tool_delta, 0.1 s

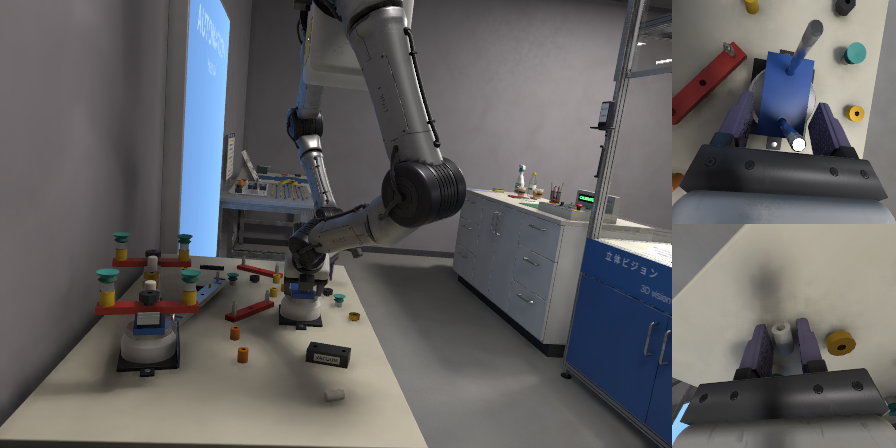R 6 425 1455, 0 100 0, -28 0 -96, 30. L -41 355 1125, -7 76 64, 99 0 12, 64. Base. Camera 439, 2 18 98, 100 -10 0

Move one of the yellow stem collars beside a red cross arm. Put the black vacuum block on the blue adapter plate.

R500500500 L500500492500500500503 B500500500
